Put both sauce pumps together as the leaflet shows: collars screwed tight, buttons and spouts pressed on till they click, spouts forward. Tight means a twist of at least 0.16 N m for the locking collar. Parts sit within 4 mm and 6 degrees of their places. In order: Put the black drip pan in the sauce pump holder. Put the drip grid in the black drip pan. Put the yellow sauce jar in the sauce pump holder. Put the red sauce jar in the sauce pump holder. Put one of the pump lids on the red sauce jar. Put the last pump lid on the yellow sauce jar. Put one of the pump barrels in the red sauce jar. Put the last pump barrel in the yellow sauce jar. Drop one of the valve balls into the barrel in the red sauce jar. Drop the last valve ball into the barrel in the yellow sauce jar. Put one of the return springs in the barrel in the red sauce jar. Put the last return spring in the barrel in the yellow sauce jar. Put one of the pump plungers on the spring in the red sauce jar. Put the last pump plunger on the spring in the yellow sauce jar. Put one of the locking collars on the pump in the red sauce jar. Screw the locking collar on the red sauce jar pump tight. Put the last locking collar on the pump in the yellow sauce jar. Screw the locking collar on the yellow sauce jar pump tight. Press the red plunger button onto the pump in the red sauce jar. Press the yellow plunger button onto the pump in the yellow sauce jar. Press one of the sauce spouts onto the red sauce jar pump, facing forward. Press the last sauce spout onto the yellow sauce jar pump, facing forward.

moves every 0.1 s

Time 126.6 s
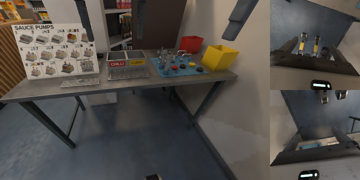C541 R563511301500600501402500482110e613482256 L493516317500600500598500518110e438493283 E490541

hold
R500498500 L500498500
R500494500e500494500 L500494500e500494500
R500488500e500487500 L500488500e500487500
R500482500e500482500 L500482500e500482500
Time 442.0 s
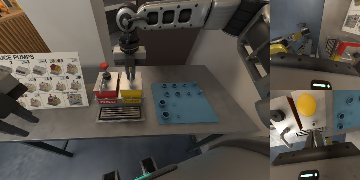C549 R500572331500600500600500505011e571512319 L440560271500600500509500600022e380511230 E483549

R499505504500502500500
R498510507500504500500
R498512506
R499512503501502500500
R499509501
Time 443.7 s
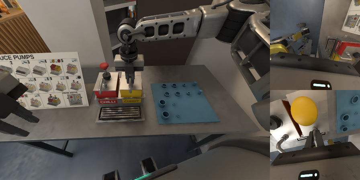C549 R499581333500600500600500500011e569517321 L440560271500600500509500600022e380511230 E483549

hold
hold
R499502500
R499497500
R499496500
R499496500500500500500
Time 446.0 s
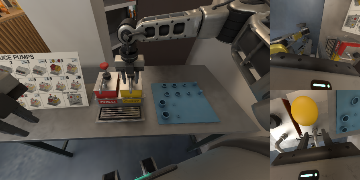C549 R499581333500600500600500503044e570517320 L440560271500600500509500600022e380511230 E483549

R500488500
R500477500
R501467500500501500500e502482496
R505467500500506500500
R514476500499515500500
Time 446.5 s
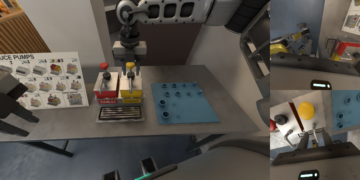C549 R501567333500600500600500496044e571510319 L440561271500600500509500600022e380511230 E483549

R525485500499527500500
R534490500500538500500
R540492499500545499500
R543491499500548499500
R542491500500547500500e536496481
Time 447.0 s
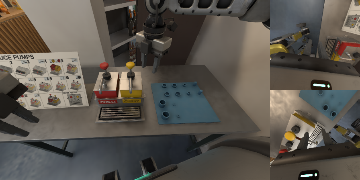C549 R519562333500600500574500433044e588507312 L440561271500600500509500600022e380511230 E483549

R540492500500545500500e533497480
R534494500500538500500
R524496500499527499500
R513497500499515499500
hold
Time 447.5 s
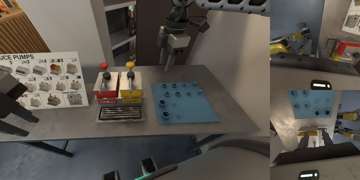C549 R535559333500600500522500402044e601507304 L440560271500600500509500600022e380511230 E483549

R501500500500501500500
hold
hold
hold
hold
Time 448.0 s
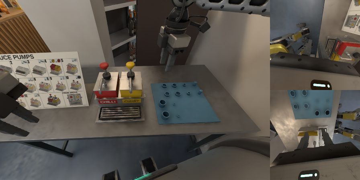C549 R535559333500600500521500402044e601507304 L440560271500600500509500600022e380511230 E483549

hold
hold
hold
hold
hold
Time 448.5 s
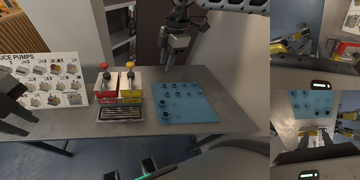C549 R535559333500600500522500402044e601507304 L440560271500600500509500600022e380511230 E483549

done
